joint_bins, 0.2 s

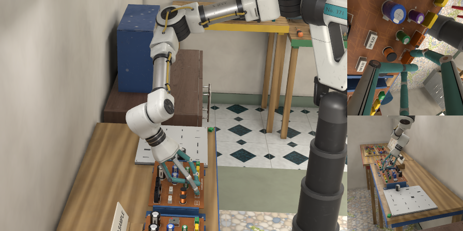R joints 68 50 -99 92 110 -68 -103, 425 -203 51, -39 40 -83, -58 59 56, 30, tips 0 24 184, 19 8 202, -18 7 202. Torso joints 521. Base. Camera 1445 790 1033, -61 -65 -45, -74 67 2

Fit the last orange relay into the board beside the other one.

128 129 128 129 128 128 128 21 128 128 128 128 128 128 128 128 128 128 128 128 128
